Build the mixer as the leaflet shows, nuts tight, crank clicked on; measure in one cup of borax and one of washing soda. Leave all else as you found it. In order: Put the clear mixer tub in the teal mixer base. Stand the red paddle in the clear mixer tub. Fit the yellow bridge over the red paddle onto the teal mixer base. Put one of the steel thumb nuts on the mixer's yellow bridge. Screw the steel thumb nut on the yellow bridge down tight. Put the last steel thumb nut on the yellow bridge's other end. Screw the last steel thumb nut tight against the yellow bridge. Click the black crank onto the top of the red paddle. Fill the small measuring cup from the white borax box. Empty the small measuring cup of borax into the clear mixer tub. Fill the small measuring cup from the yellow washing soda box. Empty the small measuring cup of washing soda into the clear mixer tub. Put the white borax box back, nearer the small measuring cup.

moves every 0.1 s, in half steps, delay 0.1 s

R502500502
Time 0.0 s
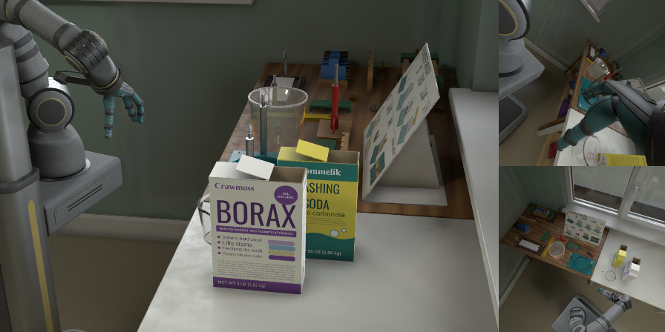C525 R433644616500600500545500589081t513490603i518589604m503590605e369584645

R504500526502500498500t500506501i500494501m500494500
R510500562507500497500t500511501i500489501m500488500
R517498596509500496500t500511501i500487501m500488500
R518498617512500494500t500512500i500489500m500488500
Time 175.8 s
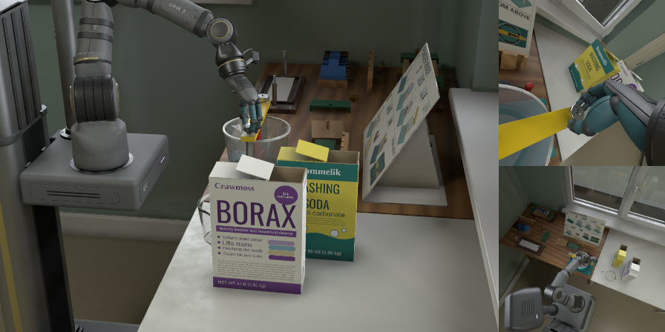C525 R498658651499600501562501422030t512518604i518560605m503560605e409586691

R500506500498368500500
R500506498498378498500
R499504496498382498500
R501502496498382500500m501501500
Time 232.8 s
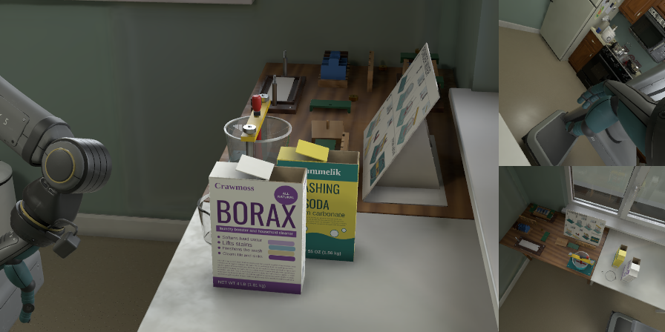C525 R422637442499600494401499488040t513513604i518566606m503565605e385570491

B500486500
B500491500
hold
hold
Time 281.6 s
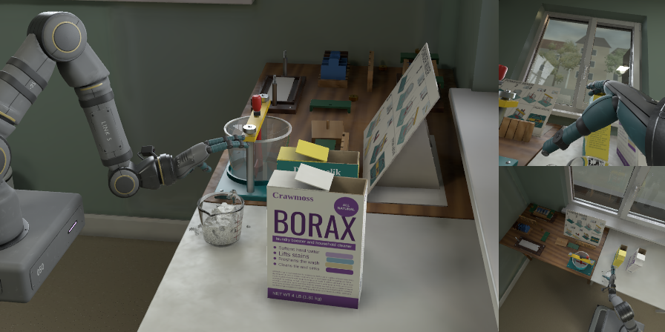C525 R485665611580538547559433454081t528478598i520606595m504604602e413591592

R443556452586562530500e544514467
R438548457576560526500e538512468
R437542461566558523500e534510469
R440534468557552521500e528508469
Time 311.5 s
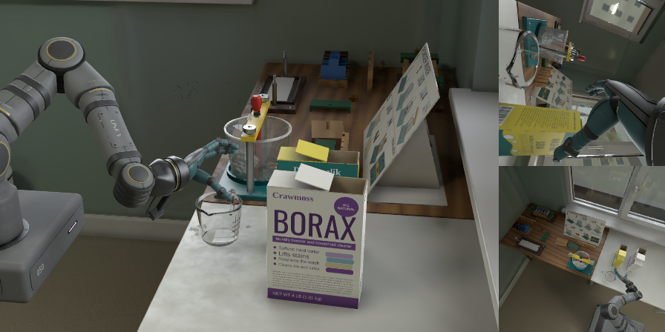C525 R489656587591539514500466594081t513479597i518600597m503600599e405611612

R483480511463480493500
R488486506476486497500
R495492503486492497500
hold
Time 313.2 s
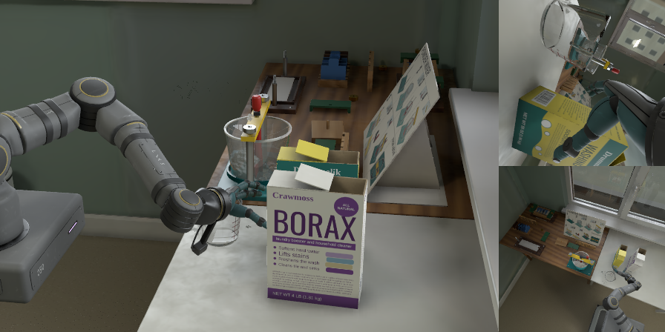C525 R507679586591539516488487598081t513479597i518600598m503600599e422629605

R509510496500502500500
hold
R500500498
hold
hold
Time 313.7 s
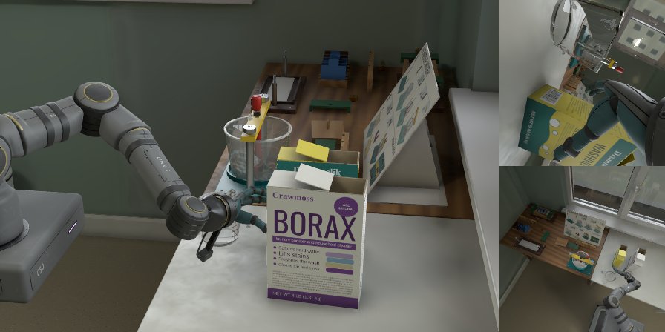C525 R508681586591539516488488599081t513479597i518600598m503600599e422630604

hold
hold
R498498500
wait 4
Rt501498500i502506497m501497505
Rt500504503i502506498
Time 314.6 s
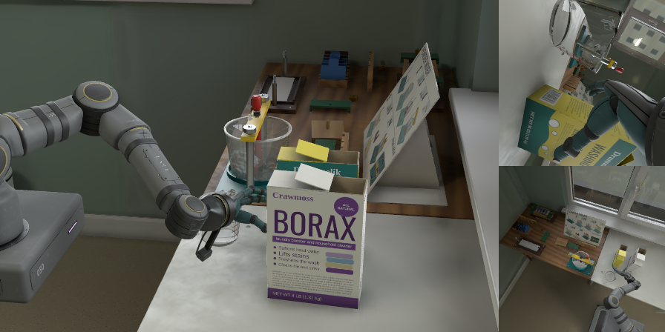C525 R508680586591539515489488599081t513479597i518601597m503600599e422630605

hold
hold
hold
hold
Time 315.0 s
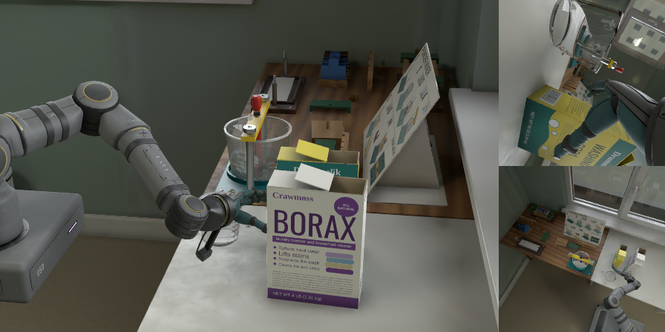C525 R508680586591539515489488599081t513483600i520606595m504597604e422630605

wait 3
R522508511
R544520524
R564528535
R567530538
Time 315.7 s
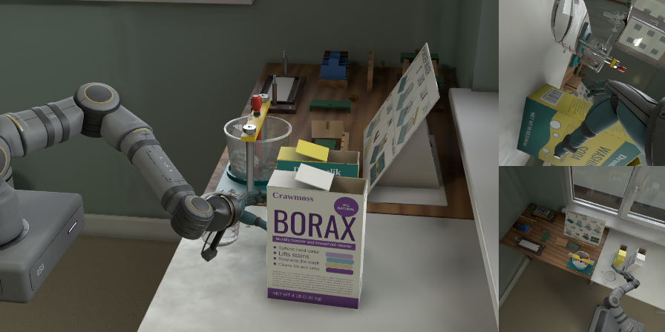C525 R513683589591539516488488599081t513483600i520606595m504597604e424631603

R558526534
R544520524
R527512514
hold
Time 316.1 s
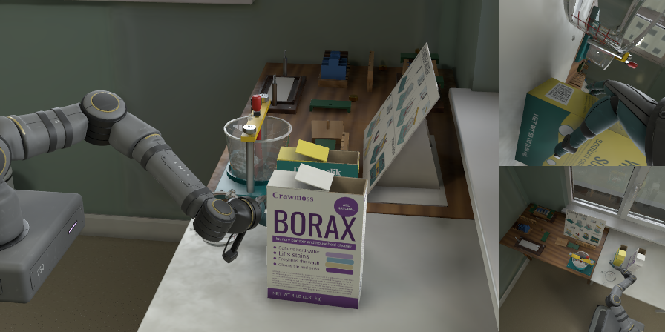C525 R521686593591539516488488599081t513482600i520606595m504597604e426633601

Rt502501501
Rt505501501
Rt507500500
Rt501500500
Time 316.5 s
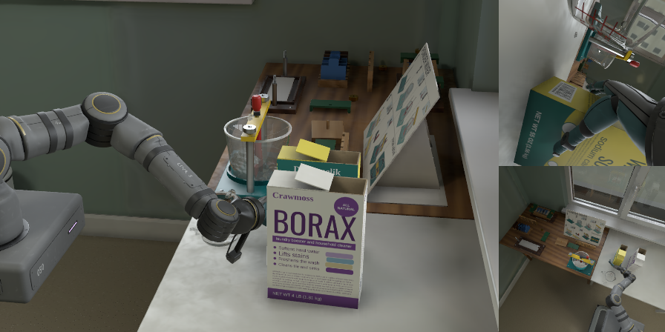C525 R522687594591539516489488599081t517483601i520606595m504597604e426634600

Rt496508503m500493501
Rt494516504m500484503
Rt494518504m499482503
Rt498494498m499483502
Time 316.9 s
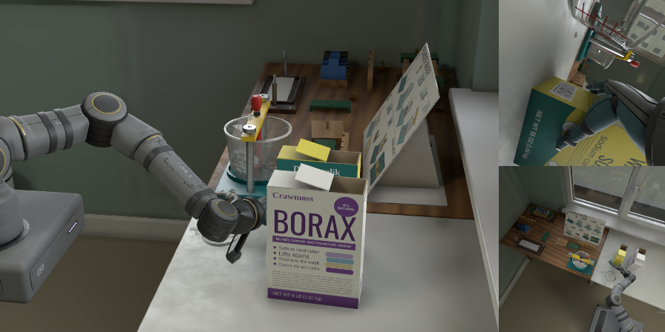C525 R522687594591539515489488599081t513494604i520606595m504583607e426634600

Rt505489497m499482499
Rt510490497m500482498
Rt502507502m501505498
Rt496517503
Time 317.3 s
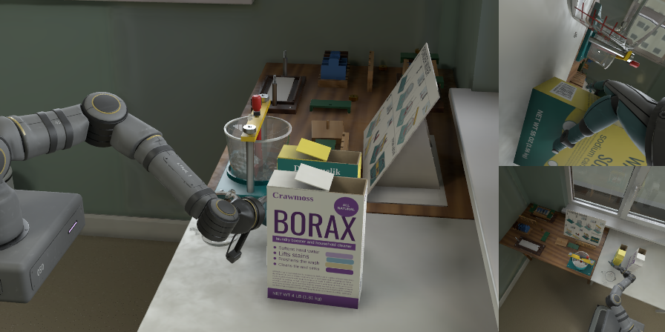C525 R522687594591539516488488599081t519487602i520606595m503568606e426634600

Rt493527504m500507499
Rt496514503m500488500
Rt498500499m499490502
Rt498512499m499488501
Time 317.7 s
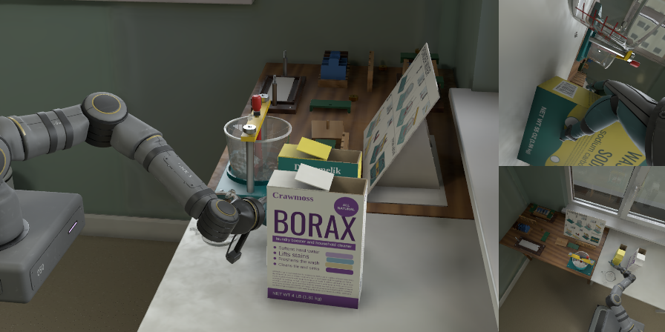C525 R522687594591539515489488599079t514499606i520606595m503574606e426634600

Rt494516499m499492500
Rt489516499m500494499
hold
Rt491513499
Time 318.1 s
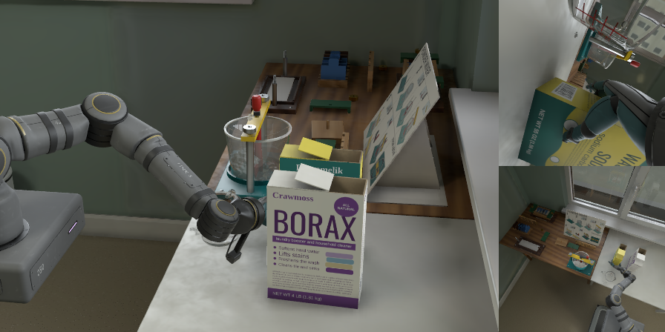C525 R522687594591539515489488599076t506501604i520606595m502574607e426634600

Rt495512499m500492499
Rt498511500m500491499
hold
hold
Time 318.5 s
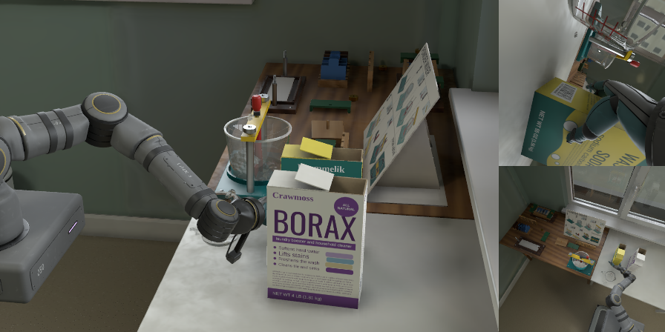C525 R522687594591539515489487599075t504502604i520606595m502574607e426634600

Rt502510501i500498501
Rt503510501i498489506
Rt504510501i498483508
Ri499483507
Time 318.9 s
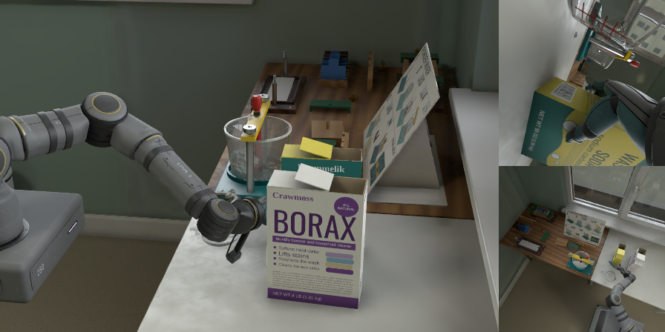C525 R522687594591539515488488599070t506502604i518596601m502574607e426634600

Ri501482505
Ri503482504
Rt501509500i503482502
Rt501510500i502482501
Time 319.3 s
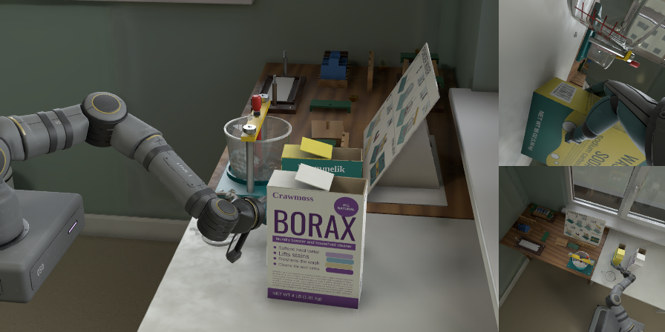C525 R522687594591539516488488599062t506501604i521578606m502572607e426634600

Ri502482500m500494499
Rt502513501i501482499m500495500
Ri500482498m500496501
Rt503514501i499483497
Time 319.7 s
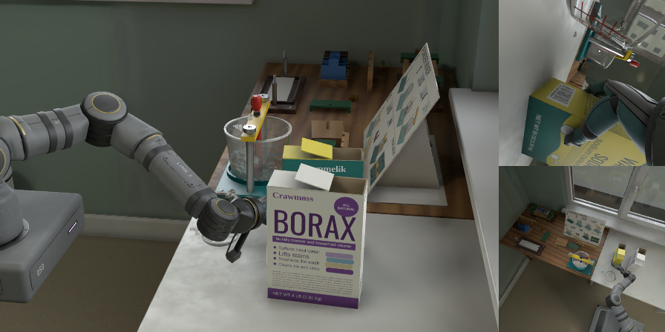C525 R522687594591539515489487599058t506498603i524568606m503569607e426634600

Ri498485498m500496501
hold
Rt508509501m501496497
Rt510516501m501488497
Rt509517501
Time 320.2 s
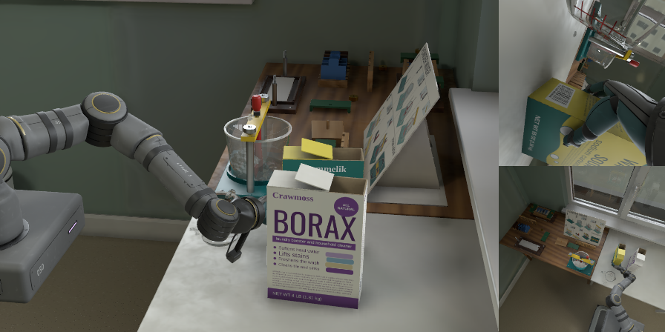C525 R522686594591539515489487599057t507497604i524566606m503568607e426634600

Rt507517501
Rt505517501
Rt504518501
Rt503518500
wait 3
Rt503518500i495494500
Ri494490500
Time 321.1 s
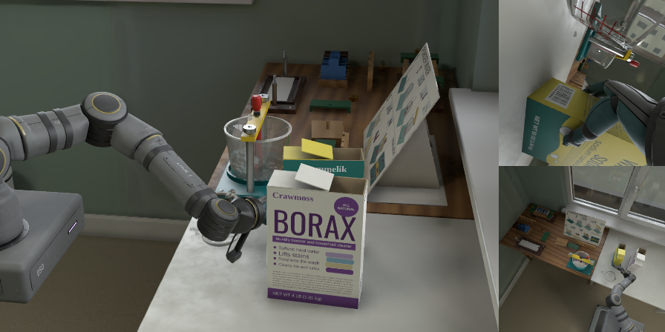C525 R522686594591539515489488599056t507497604i524566606m503566607e426634600

Rt502518500
Rt503517500i496488500
hold
Rt504517500
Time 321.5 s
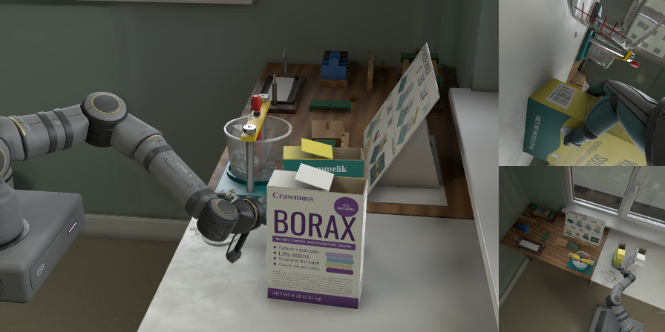C525 R522687594591539515488488599056t506498604i520567607m503567608e426634600

hold
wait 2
Rt509515501i499489498
Rt509516501i499488498m501488498
hold
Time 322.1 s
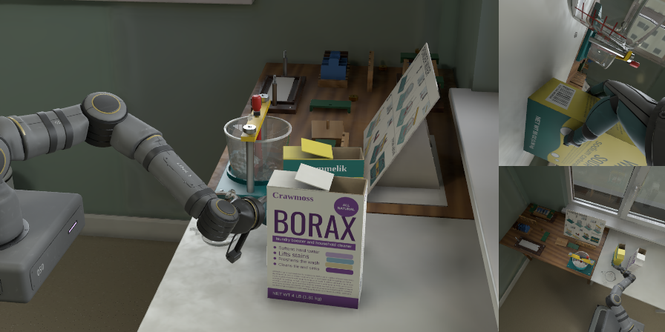C525 R522687594591539516488488599056t508498604i519566607m503566607e426634600

Rt506517501
Rt505517501
Rt503517501
Rt502517501
hold
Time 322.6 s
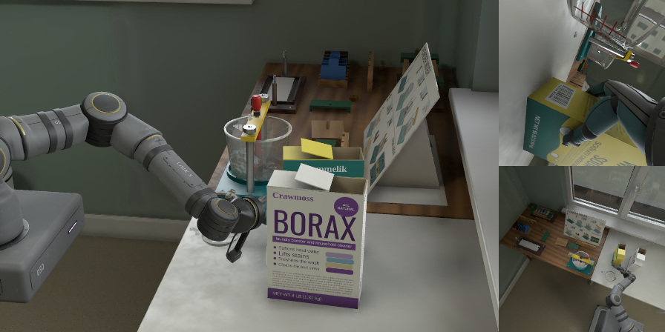C525 R522686594591539516488488599056t508497604i519566607m503566608e426634600

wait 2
Rt502509501i499494499m500494499
Rt501500500i500500501m500499500
Rt500499500i500501500m500501500
Rt500499500i500501500m500501500
Rt500498500i500501499m500502499
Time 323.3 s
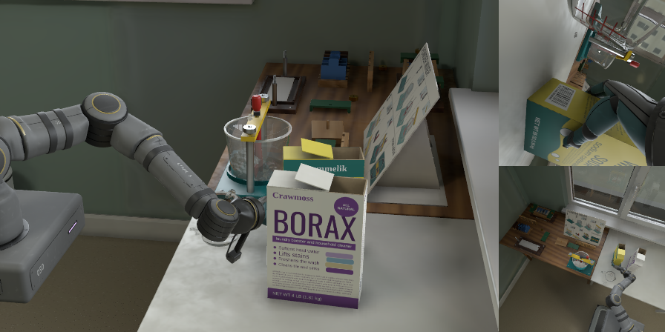C525 R522687594591539515489488599062t506494603i519568607m503569608e426634600

Rt500498500i500502499m500502499
Rt503493499i499511498m500511498
Rt506487496i499520498m500519498
Rt507482491i499520498m500520498
Rt504486491
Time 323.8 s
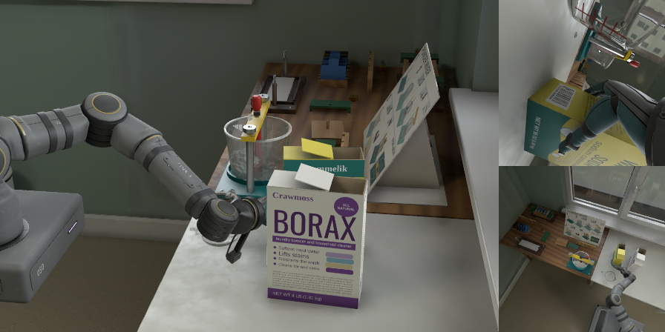C525 R522687594591539515489488599081t511481600i518587605m503586606e426634600

Rt501495496m500505499
Rt500502500i499500500
Rt500504502i500499500
Rt500504502
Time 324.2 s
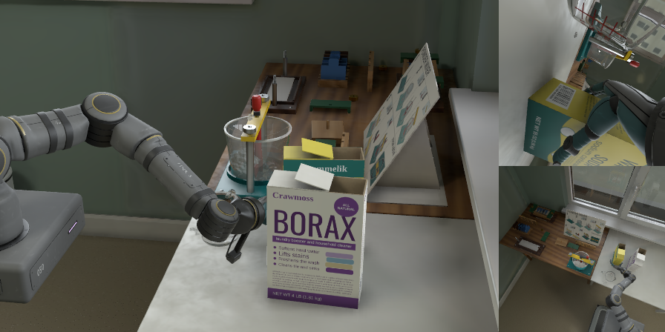C525 R522687594591539515489488599081t513477596i518590604m503591605e426634600

Rt500502501
hold
hold
Rt500501501
Rt501502502
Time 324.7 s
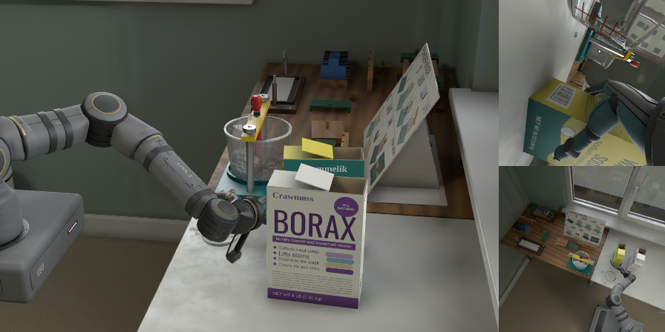C525 R522687594591539515489488599081t513479597i518590603m503591605e426634600

Rt501503502
Rt500504502
Rt499504502
Rt500504503
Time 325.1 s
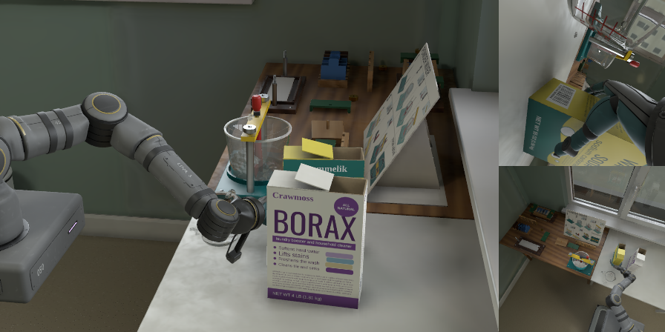C525 R522687594591539515489488599081t513483599i518590603m503591605e426634600

Rt500505503
Rt500504502
hold
R502498498500498500500
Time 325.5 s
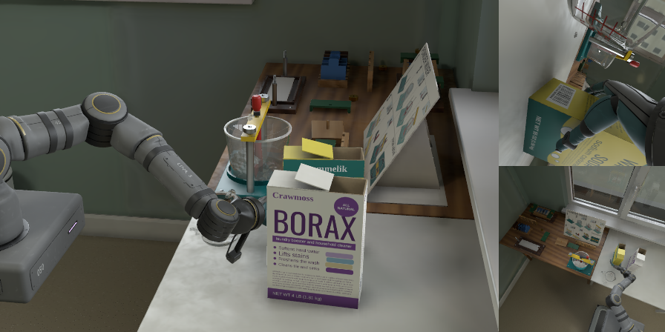C525 R522687594591539515489488599081t513488603i518590603m503591605e426634600

R504498499500492500500
R506498499500488500500e511516486
R508500500500486500500
R510500502500484500500
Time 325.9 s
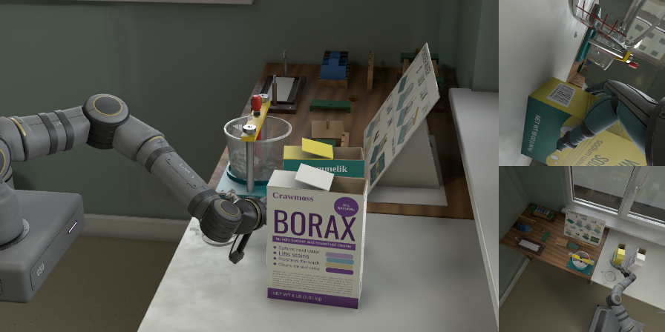C525 R522687594590539520484488598081t513489603i518590603m503591605e428636599

R510500502500484500500
R508498502500486500500
hold
hold
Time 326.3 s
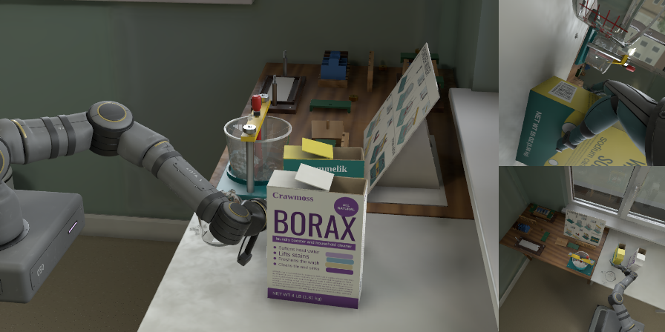C525 R524687595588539527476488596081t513488603i518590603m503591605e430637596

hold
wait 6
Ri500498501m500490500
Rm500484501
Rm500486500
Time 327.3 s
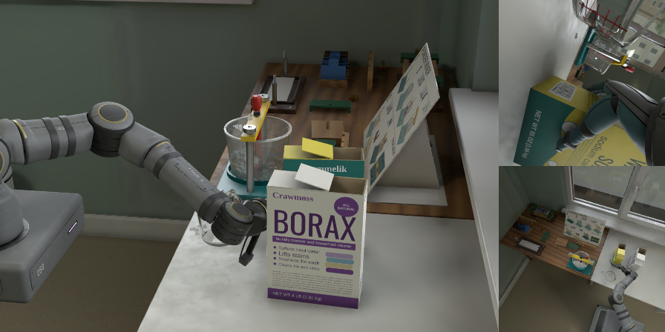C525 R524687595588539527476488596081t513488603i518589604m503585605e430637595

Ri499500500m500492500
Ri500501500
hold
hold
hold
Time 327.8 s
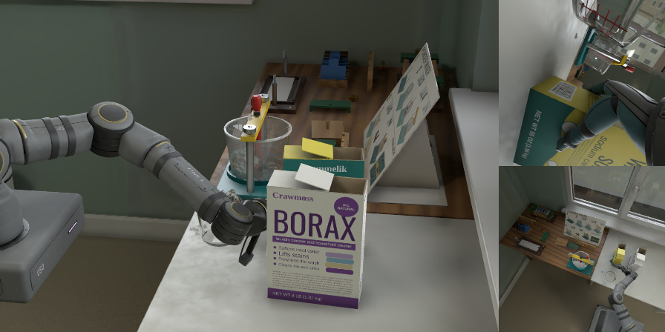C525 R524687595588539527476488596081t513489603i518589604m503574605e430637595

Ri500498501
Ri499498501
Ri499497501
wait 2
Rt503519502i500501500m500488500
Ri500502499m499490502
Ri501504499m500483496
R500500500m501483495
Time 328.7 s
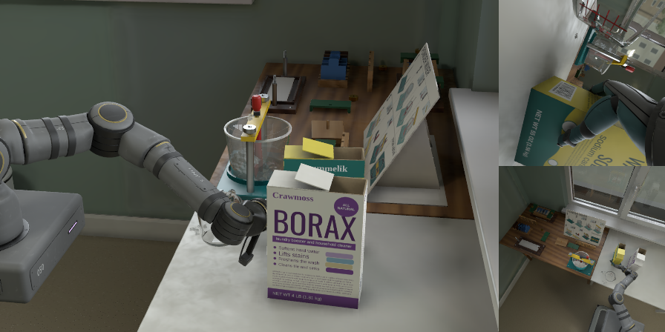C525 R524687595588539527476488596072t514495604i518590604m503569607e430637596

R500500500502500500500i501499501
Ri500495502
Rt501513501i500494502m500485496
Ri499493502
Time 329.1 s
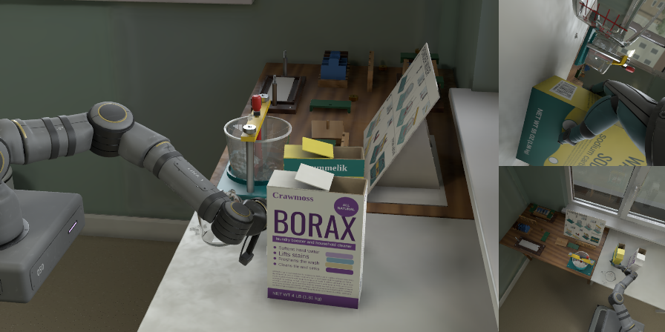C525 R524687595588539527476488596070t515496604i518590604m504567606e430637596

Ri498493502
Ri498493502
hold
Ri501504499
R501500496i502508497
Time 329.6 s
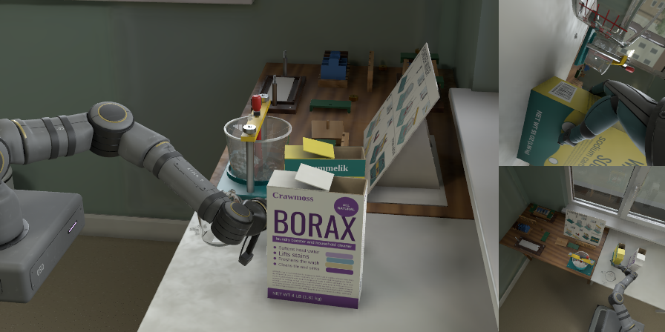C525 R524687595588539527476488596069t514495604i517586605m503566606e430637596

Ri503510496
Ri501502499
Ri500494502
Ri500482505
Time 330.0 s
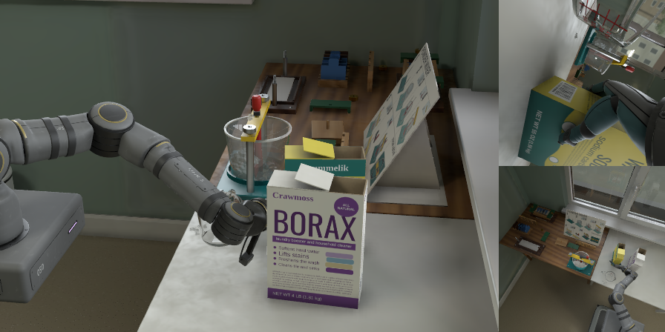C525 R524687595588539527476488596070t514495604i519589604m503566606e430637595

Ri501481504
Ri501481503
Rt502516501i501481502m501489497
Ri500485501m501491497
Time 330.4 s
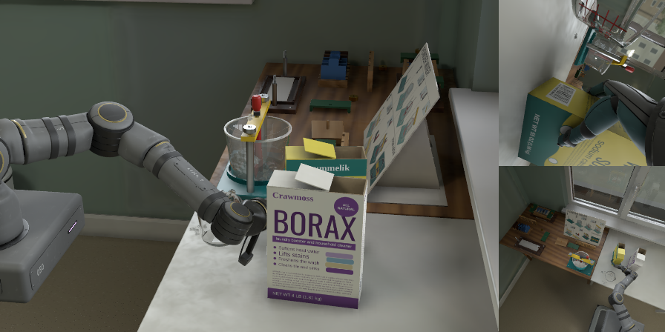C525 R524687595588539527476488596064t514493604i521577608m503563605e430637596

Rt503518501i499491501
Rm500491497
hold
Rm500490497
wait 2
Re506484493
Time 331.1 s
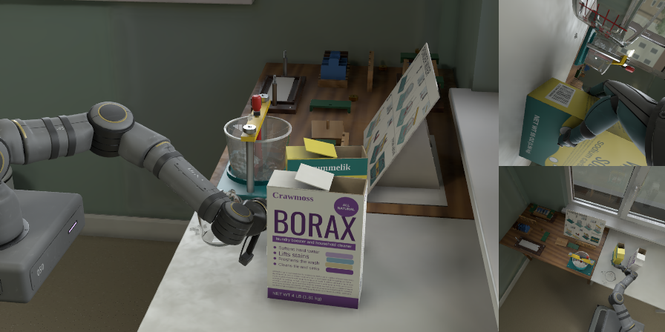C525 R524687595588539527476488596064t514494604i521576608m503563605e430637595

hold
hold
hold
hold
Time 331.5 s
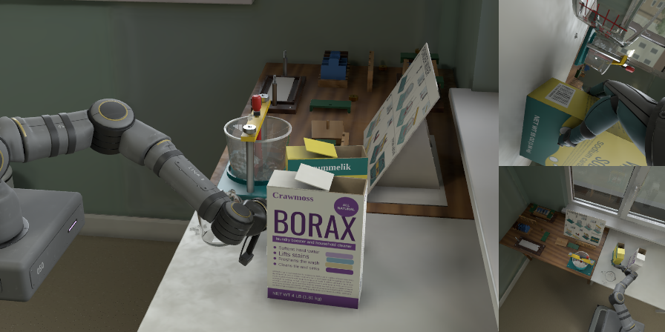C525 R524687595588539527476488596063t514494604i521576608m503563606e431635595

hold
Re533400436
Re550346364
Re548344345
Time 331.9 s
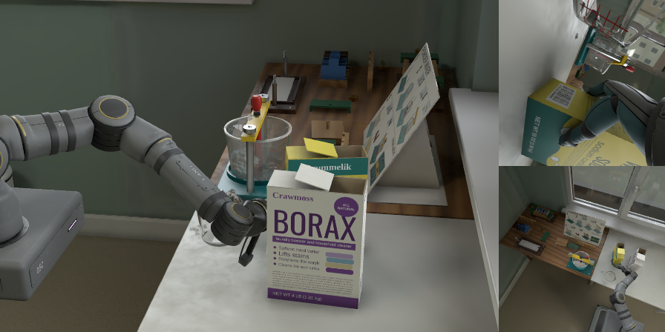C525 R523687594588540525478487597063t512495604i521576608m503565606e434625589

R498482510501496506500e521394382
R494462519497494520500e493426441
R486448524498496534500
R478438524498498543500
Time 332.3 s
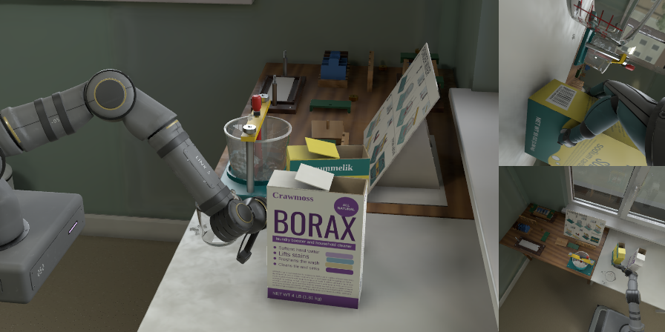C525 R523686595586544526477486596062t515495604i521574608m503564606e437613575

R470434522500498547500
R468430522501500548500
R465424521500500547500
R461418518500500547500
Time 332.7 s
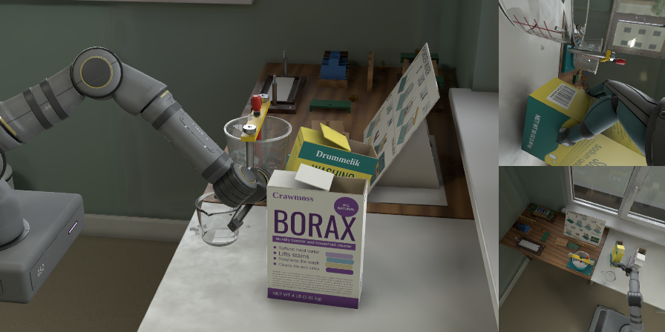C525 R518675600571566526481481596062t518495604i521574608m503563606e431600576

R460406513500500545500t498516501
R461392508500500543500t496516501
R465382500501500541500t494516501
R469378493498500543500
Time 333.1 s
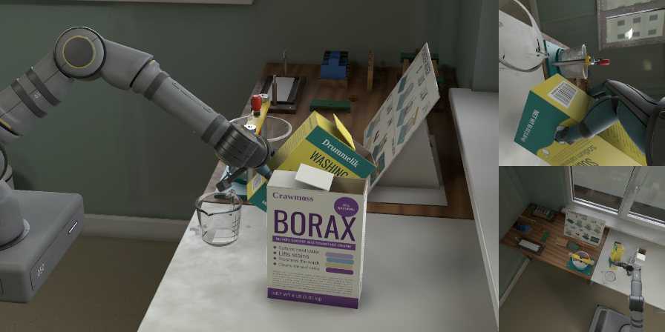C525 R511661602553580526486478596061t519495604i521573608m503563606e424592576

R469384491500502545500t494516501
R467394492500504545500
R454418506504510544500
R435446526507518541500
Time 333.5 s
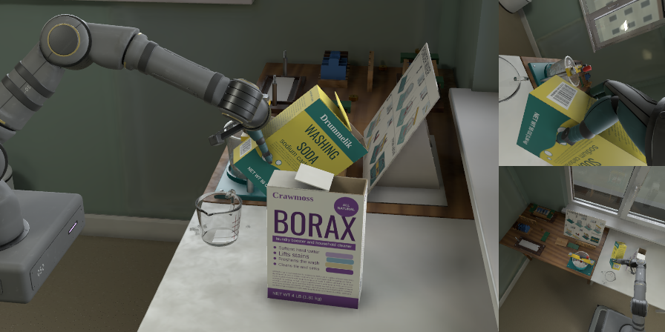C525 R506645601533591526494475597061t517495604i521573608m503564606e420587574

R420472545510526535500
R409488557511530531500
R404498562511532531500e417448506
R400502561511532531500
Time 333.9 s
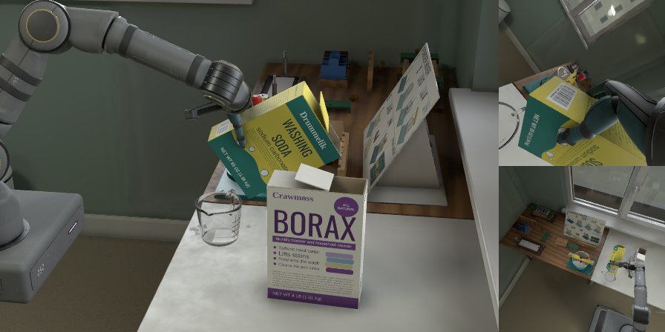C525 R494642608522594527510471595061t516495604i521573608m503564606e413581575

R399504563511534531500
R399504563511534531500
R399502563511534531500
R400502561512534529500
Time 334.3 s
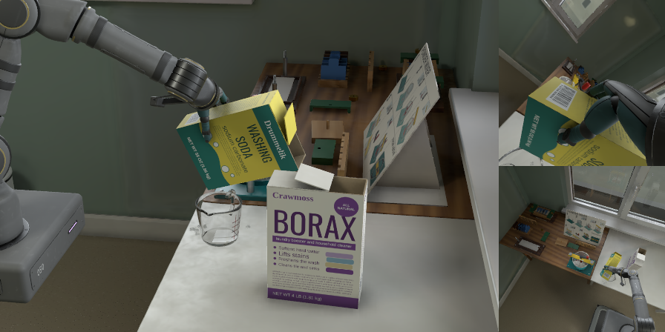C525 R477643619510595530535469588061t515495604i521573608m503564606e397572572

R400502561512534529500
R400502561514534530500
R402502562513532532500
R401502564513532532500
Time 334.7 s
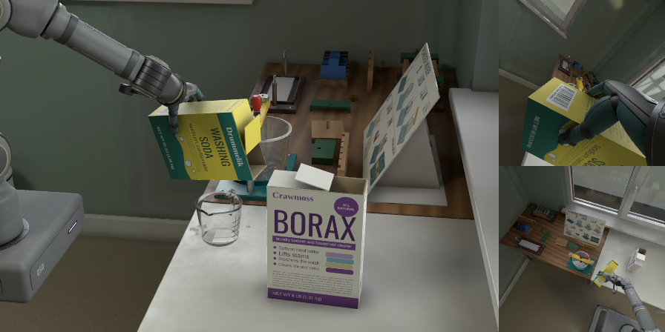C525 R461644630501594535555470578061t514495604i521573608m503564606e387569564

R404504560512532529500
R409504557510530529500
R424502544509526523500
R448500529506518518500
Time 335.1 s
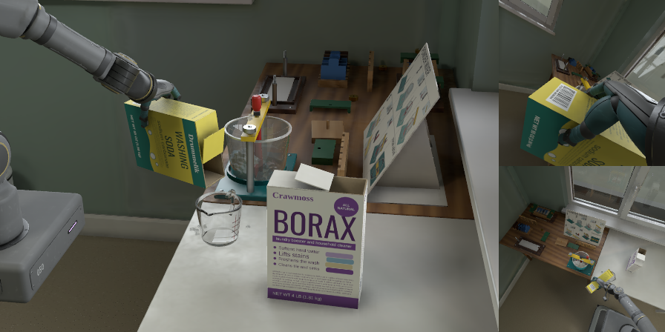C525 R448645638494591540570475567061t514495604i521573608m503564606e383568560

R472498516
R488498506
hold
hold
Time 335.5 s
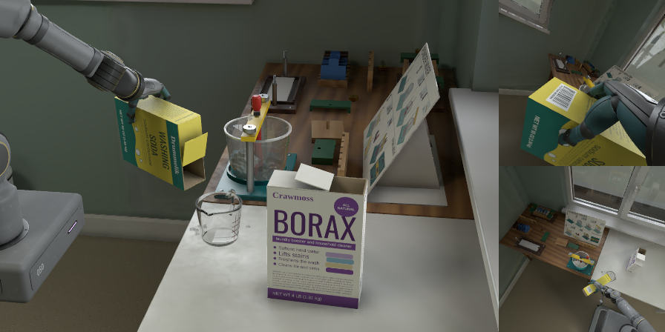C525 R443645642491590543575478562061t514495604i521573608m503564606e381568558

hold
hold
hold
hold
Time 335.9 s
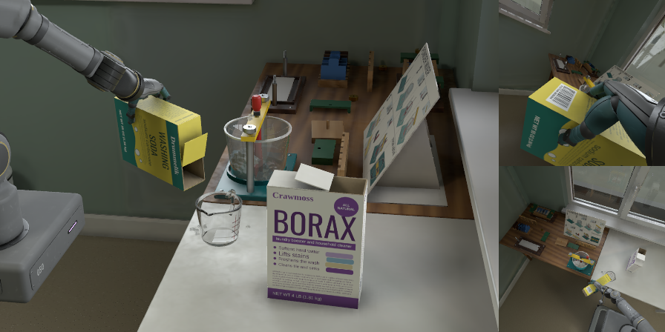C525 R443645642491590543575478562061t514495604i521573608m503564606e381568558

hold
hold
hold
hold
